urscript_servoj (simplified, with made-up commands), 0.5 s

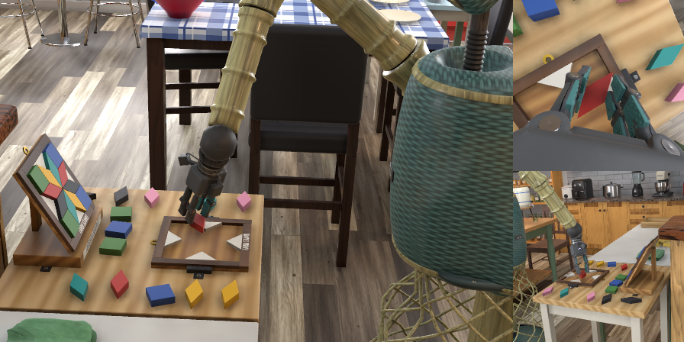R joints 133 3 32 116 99 45 134, 676 -46 72, 28 -26 -92, -69 -72 0, 37. Torso joints 597. Camera 441 1729 1021, 4 -90 -42, -100 -6 3
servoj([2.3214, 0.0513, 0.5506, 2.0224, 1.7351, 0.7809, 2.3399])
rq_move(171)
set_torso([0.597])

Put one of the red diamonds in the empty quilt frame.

servoj([2.3115, 0.0393, 0.5426, 2.0230, 1.7155, 0.7748, 2.3542])
rq_move(194)
